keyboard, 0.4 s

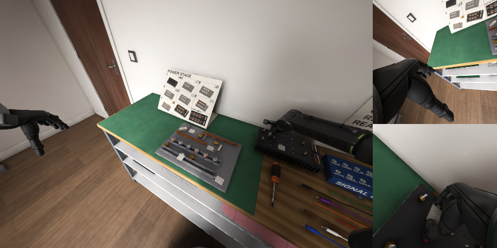R 466 493 487, 0 100 1, 51 -1 86, 24, tips 13 14 91, 14 63 92, 5 38 53, -8 35 47, -18 35 43. L -377 259 241, 0 100 0, 13 0 -99, 81, tips 13 10 103, 18 -89 104, 3 -90 105, -11 -90 102, -24 -88 86. Base. Camera 541, 0 65 76, 100 0 0

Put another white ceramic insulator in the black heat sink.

R> z6 thumb -1 -11 1 index -1 11 2
